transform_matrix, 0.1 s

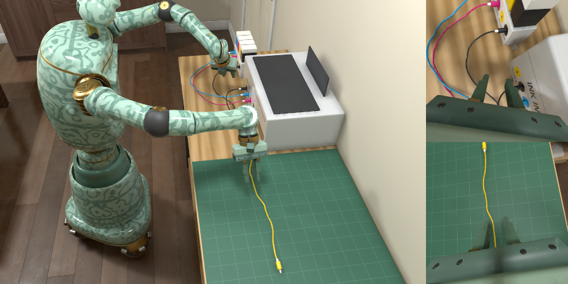R 606 -524 933, 4 -48 -87, -100 -8 0, 27. L 637 76 950, 30 41 -86, 88 -47 8, 35. Base. Camera 339 -1358 1935, 11 71 -69, 99 -16 0
right matrix: 0.074 -0.997 0.038 0.606 -0.871 -0.083 -0.484 -0.524 0.485 0.003 -0.874 0.933; gripper: 0.027
left matrix: 0.370 0.879 0.300 0.637 0.784 -0.469 0.406 0.076 0.497 0.085 -0.863 0.950; gripper: 0.035
base: 0.000 0.000 0.000

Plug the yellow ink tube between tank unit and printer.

right matrix: -0.024 -1.000 -0.019 0.603 -0.870 0.030 -0.492 -0.564 0.493 0.005 -0.870 0.931
left matrix: 0.310 0.909 0.278 0.633 0.804 -0.407 0.433 0.064 0.507 0.090 -0.858 0.951
